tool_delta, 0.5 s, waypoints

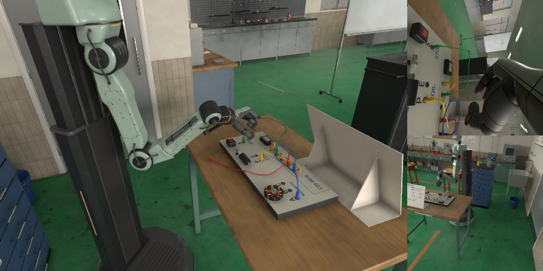R 198 511 945, 72 69 -7, 31 -22 92, 10, tips 22 36 129, 23 78 130, 8 52 89, -13 48 80. Base. Camera 700, -2 48 88, 100 5 0

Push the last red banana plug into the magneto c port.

R601485421496543540501t500500500i500501500m500501501r500500500 B500500500
